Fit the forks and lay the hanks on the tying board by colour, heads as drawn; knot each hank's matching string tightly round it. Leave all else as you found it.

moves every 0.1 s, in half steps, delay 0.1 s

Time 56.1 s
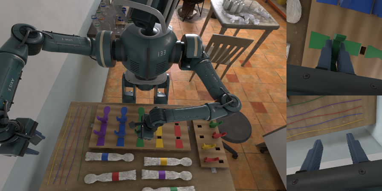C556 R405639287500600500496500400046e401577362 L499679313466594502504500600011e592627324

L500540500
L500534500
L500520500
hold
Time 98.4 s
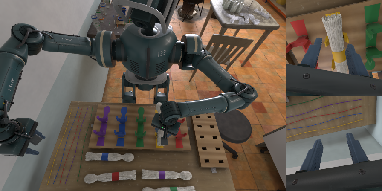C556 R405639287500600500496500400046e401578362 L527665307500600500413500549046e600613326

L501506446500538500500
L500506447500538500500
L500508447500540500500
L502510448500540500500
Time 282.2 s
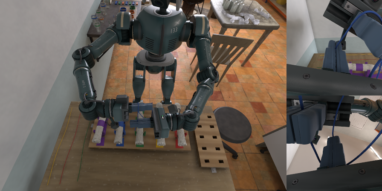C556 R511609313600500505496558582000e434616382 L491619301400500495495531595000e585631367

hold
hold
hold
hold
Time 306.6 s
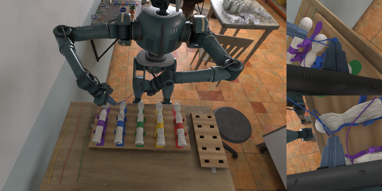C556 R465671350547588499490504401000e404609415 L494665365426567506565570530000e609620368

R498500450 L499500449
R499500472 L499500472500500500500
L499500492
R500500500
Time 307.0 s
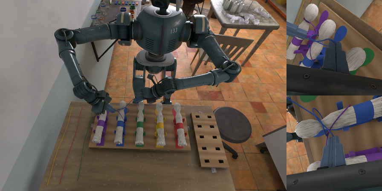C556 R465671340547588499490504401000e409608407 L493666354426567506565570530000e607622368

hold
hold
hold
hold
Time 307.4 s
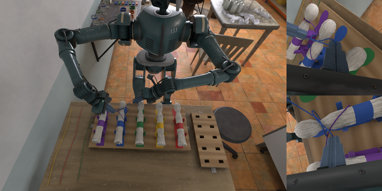C556 R465671340547588499490504401000e409608407 L493665354426567505565570530000e607622368

hold
hold
hold
hold
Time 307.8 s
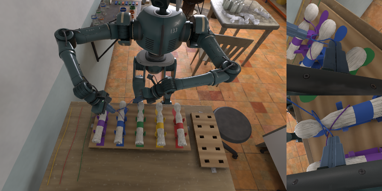C556 R465671340547588499490504401000e409608407 L493665355426567505565570530000e607622368

hold
hold
hold
hold
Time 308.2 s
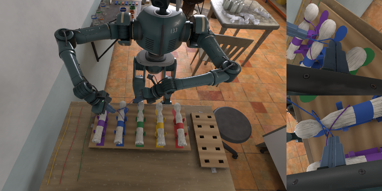C556 R465671340547588499490504401000e409608407 L493665355426567505565570530000e607622368

hold
hold
hold
hold
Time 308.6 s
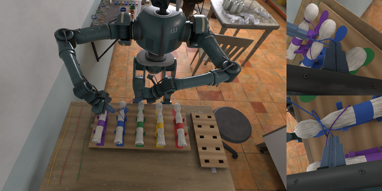C556 R465671340547588499490504401000e409608407 L493665355426567505565570530000e607622368

hold
hold
hold
hold
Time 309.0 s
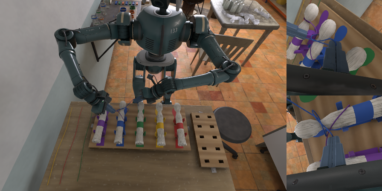C556 R465671340547588499490504401000e409608407 L493665355426567505565570530000e607622368

hold
hold
hold
hold
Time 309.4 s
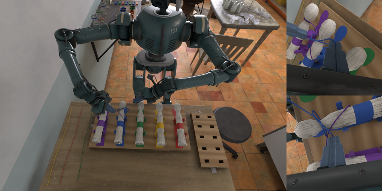C556 R465671340547588499490504401000e409608407 L493665355426567505565570530000e607622368

R479496511500500503500 L513500483499504494500
R456494522500500507500 L525502467498506486500
R438494525499500512500 L537506458497508480500
R428498525500500513500 L543512460498508476500
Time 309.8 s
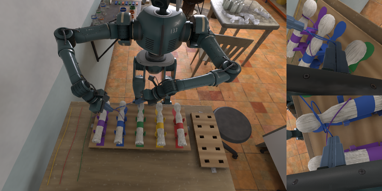C556 R461670342545590498490503401000e407608411 L496666351429570506569567528000e607622368

R425504516502500514500 L548520466498504473500
R432512506500500513500 L547526481496500472500
R456514502501500508500 L547530491497500478500
R479516501 L545530494498500483500
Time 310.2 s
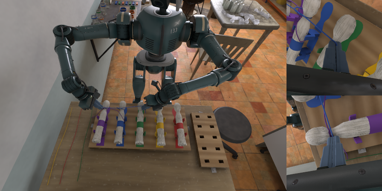C556 R446671345536593498489502401000e404609417 L505670344444582507581553524000e606618368

R494516501 L542530497498500486500
R497514500499500502500 L536524499498500489500
R496508499 L523514500
hold
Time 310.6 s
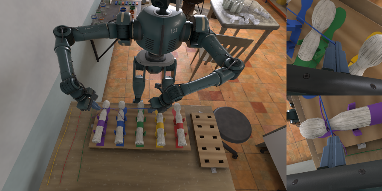C556 R443674346535594499490503401000e403610417 L513676344452588506586545523000e609618368

hold
R493500500
hold
R493500500499500502514
hold
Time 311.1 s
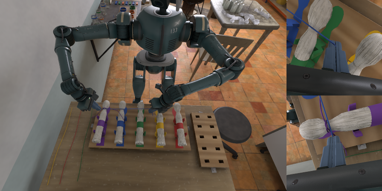C556 R444674346535594499490502401000e403610417 L514676344453588506586545523000e609618368

hold
hold
R501496498 L496496499
R501476498 L487478490499498504500
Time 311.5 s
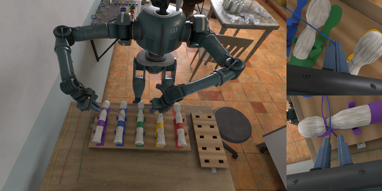C556 R443675346534594498490502401014e403610418 L515676343453588506587544523000e610618368

R500460500500502500500 L476458479497496510500
R494468508502514501500 L459450461492492514500e476482495
R489488514502526501500e489496532 L442454444488488516500
R485500519502534501500 L432470431485484513500
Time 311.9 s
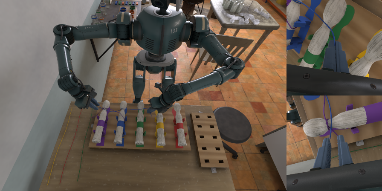C556 R442669346534594497486502401014e403609419 L510669339448585502583550524000e607616368

R485504519502536501500 L431488422483482509500
R485510519503538502500 L434502422481482508500
R484512518502538501500 L437502424482482507500
R484514518500536503500 L451502442485484506500
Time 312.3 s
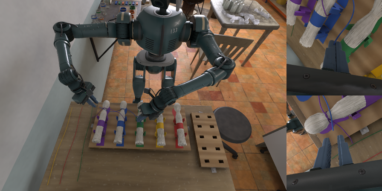C556 R439669350531595490460503408014e400610427 L495665323442580486575560528000e594615366

R485514519500536503500 L464502458491488506500
R488514516502536501500 L483502477
R486518515503536502500 L493500492497498500500
R486520515502538504500 L500500500
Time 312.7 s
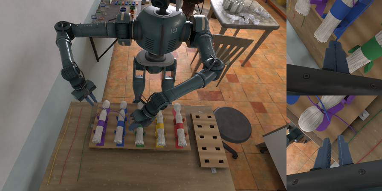C556 R436672354526595482437503422014e398613434 L487665314441577476571564530000e584617366

R488518516500538503500
R487518517502538501500
R485520516502536501500
R486520515502536501500
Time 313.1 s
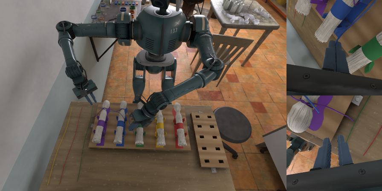C556 R433676357519596477418503443014e397616440 L487665314441577475571564529000e584616366

R486518515502536504500
R485516516502536504500
R484516518502538501500
R485516519502538501500
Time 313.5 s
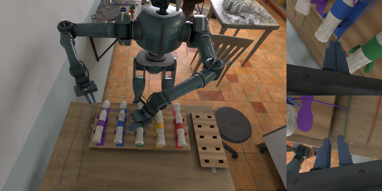C556 R430680360510596474406501467014e397618444 L487665314441577475571564529000e584616366

R485514519500538503500
R484512521502536504500
R484510521502534501500
R489506512502522501500
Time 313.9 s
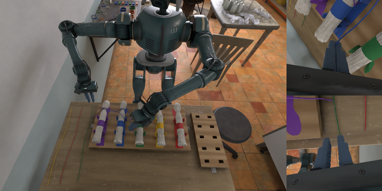C556 R427683365502596473400500494014e397620448 L487665314441577475571564529000e584616366

hold
hold
hold
hold
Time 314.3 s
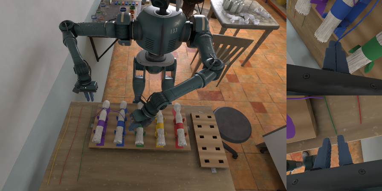C556 R425684366499597474400500504014e397620449 L487665314441577475571564529000e584616366

hold
hold
hold
hold
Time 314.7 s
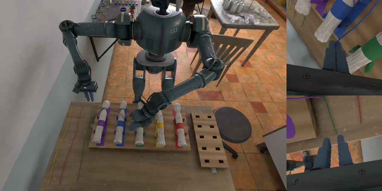C556 R425684366499597474400500504014e397620449 L487665314441577475571564529000e584616366

hold
hold
hold
hold
